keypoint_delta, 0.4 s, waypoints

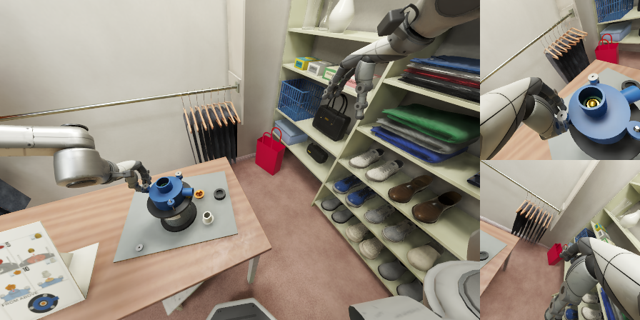R 261 172 400, 0 100 0, -13 0 99, 104, tips 9 -10 133, 25 112 135, 7 113 135, -11 113 131. L -351 469 367, 8 100 1, 14 -1 -99, 19, tips 16 -34 134, 26 -68 135, 8 -71 135, -12 -47 60. Base. Camera 699, 0 68 73, 100 0 0

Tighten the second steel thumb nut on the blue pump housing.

R500500500500500500500500500 L501500500536496514467502486t500504500i499495500m500497500r500501500 B500500500
